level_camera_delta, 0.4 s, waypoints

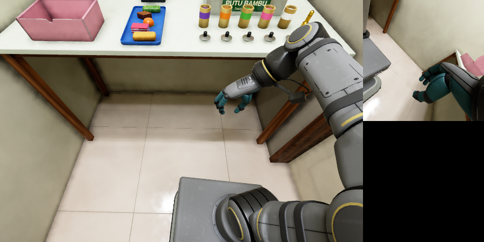R 136 375 288, 0 100 0, -100 0 2, 27, tips 13 19 104, 18 59 105, 3 59 105. Base. Head 6 56. Camera 1142, 0 83 55, 100 0 0

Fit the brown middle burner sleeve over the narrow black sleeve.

R500605500500500500499t500500500i500500500m499500500 B500500500 E500500
